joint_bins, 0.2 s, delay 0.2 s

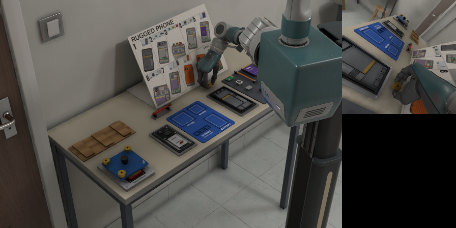R joints -49 29 71 74 91 -86 -94, 33 -603 22, -2 0 -100, 93 37 -2, 19, tips 15 29 124, 24 63 125, 6 63 125, -10 40 62, -21 39 56. Torso joints 759. Base. Camera 743 1048 1205, -25 -76 -60, -94 33 -2

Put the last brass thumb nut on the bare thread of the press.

126 127 125 153 129 122 136 11 128 129 128 128 128 128 128 128 128 128 128 127 128 128 127 128 128 128 128
